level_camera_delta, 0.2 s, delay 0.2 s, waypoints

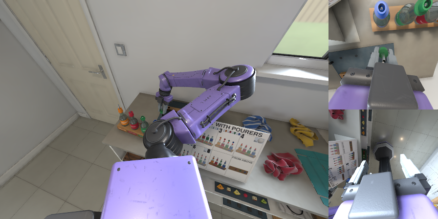R 438 270 -116, 0 100 0, 9 0 -100, 94. L -13 517 495, -12 98 -16, -81 0 59, 26. Base. Head 85 46. Camera 703, 0 72 70, 100 0 0

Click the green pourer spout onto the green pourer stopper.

R500500500 L445470478499494500475 B500500500 E499500
